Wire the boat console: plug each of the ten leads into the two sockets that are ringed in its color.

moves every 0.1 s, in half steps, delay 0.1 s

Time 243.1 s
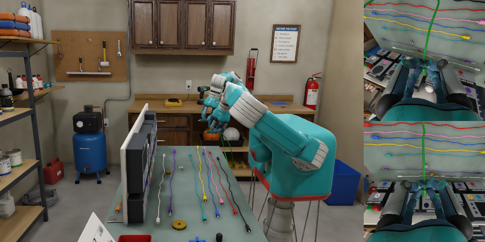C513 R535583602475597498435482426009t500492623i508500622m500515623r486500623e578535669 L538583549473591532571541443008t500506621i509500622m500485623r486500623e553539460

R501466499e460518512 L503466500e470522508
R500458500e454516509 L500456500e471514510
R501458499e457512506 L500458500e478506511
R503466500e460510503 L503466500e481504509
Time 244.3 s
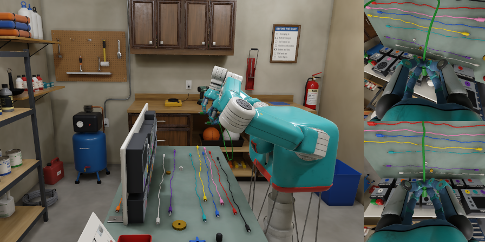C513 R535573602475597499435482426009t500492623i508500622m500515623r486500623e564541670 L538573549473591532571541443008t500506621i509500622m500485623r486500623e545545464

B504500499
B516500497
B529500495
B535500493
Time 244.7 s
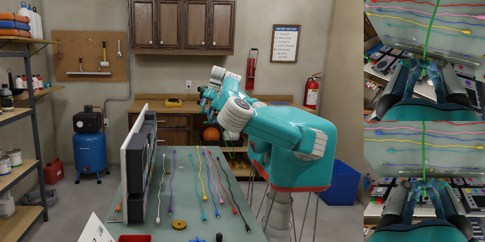C513 R531572602474597499435481426009t500492623i508500622m500515623r486500623e561541670 L534572549473591532571541443008t500506621i509500622m500485623r486500623e541544464

B530500492
B517500495
hold
hold
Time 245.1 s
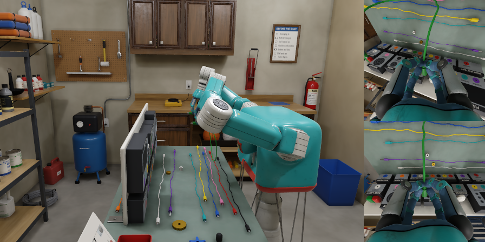C513 R520573603475597499434482427009t500492623i508500622m500515623r486500623e552541670 L522573550474591532570541441008t500506621i509500622m500485623r486500623e528545464

hold
hold
hold
hold
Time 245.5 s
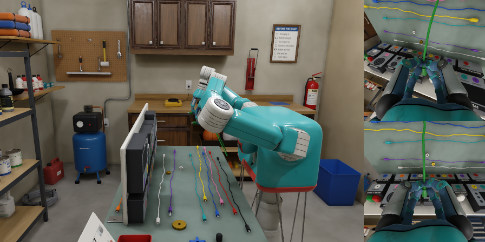C513 R519573603475597499434482427009t500492623i508500622m500515623r486500623e551541670 L521573550474591532570541442008t500506621i509500622m500485623r486500623e528544464

hold
hold
hold
hold
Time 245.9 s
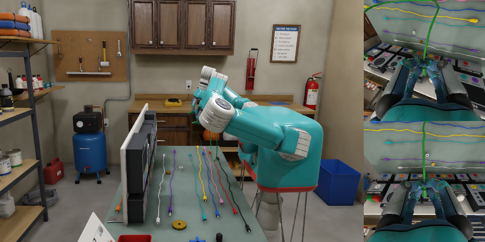C513 R520573603475597499434482427009t500492623i508500622m500515623r486500623e551541670 L522573550474591532570541442008t500506621i509500622m500485623r486500623e528544464

hold
hold
hold
hold
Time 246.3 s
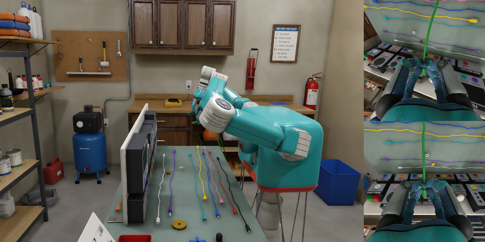C513 R520573603475597499434482427009t500492623i508500622m500515623r486500623e551541670 L522572550474591532570541442008t500506621i509500622m500485623r486500623e528544464

R507508496 L504502510
R510524491 L506508524
R508550488 L508520549
R501572486 L509530567
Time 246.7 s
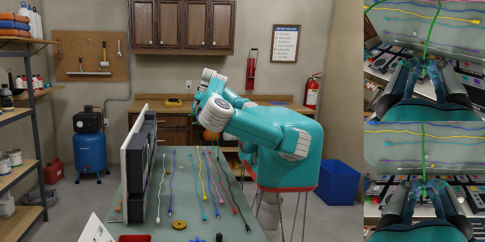C513 R521577601474597499434482427009t500492623i508500622m500515623r486500623e550542670 L523574554474591532570541442008t500506621i509500622m500485623r486500623e528545467

R485590489 L504540574
R472602493 L494548575
R459606496t500513492i481500488m500480489r519500489 L474556558
R451606498t500514491i479500486m500478487r521500487 L454562535
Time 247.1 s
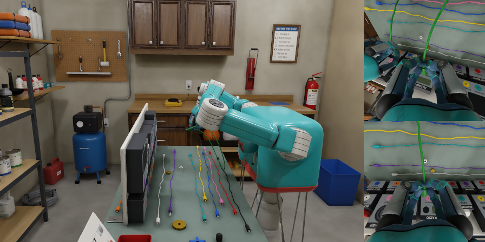C513 R517598599475597499434482427009t500492623i508500622m500515623r486500623e546550670 L522584570474591532570541442008t500506621i509500622m500485623r486500623e526548481

R446606497t500516490i477500484m500476485r523500485e474556491 L435566515
R446606497t500517489i476500483m500475484r524500484e475554490 L423568501
R445596498 L419560497
R441588499 L418552498
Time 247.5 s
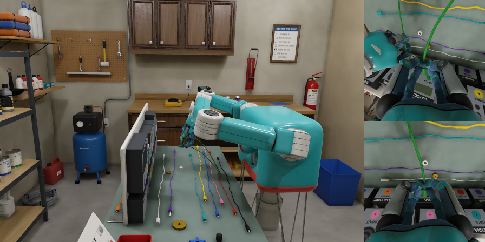C513 R505622598475597499434482427009t500492622i508500622m500515623r486500623e540563669 L507600572474591532570541442008t500506621i509500622m500485623r486500623e524558484

R432568499 L418540498
R425550500 L419530497
R428538500 L431528497
R435534499500500500500 L443532499e499518514
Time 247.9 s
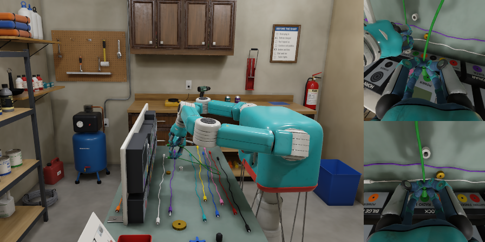C513 R489637598475597498434482427009t500492622i508500622m500515623r486500623e534573664 L489609571474591532570541442008t500506621i509500622m500485623r486500623e523566485

R453534499 L459532499
R469532498501500501500t500511493i483500489m500481490r518500490 L475530498
R484524500 L487522498
R493514501 L496512501
